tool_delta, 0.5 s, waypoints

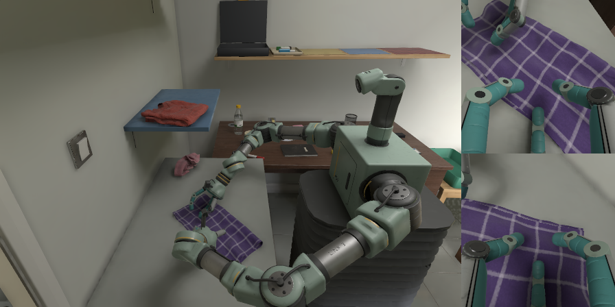R -143 727 839, -62 64 -46, -49 15 86, 45, tips 0 -30 147, 26 15 147, -26 16 147. L -80 726 695, 20 64 74, 89 -43 14, 44, tips 0 30 146, 26 -15 146, -26 -15 146. Base. Camera 1543, -1 48 88, 100 2 0

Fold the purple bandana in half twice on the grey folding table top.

R497501502500500500499t500500500i500500500m499500500 L496497504500500500499t500500500i500500500m500500500 B500500500
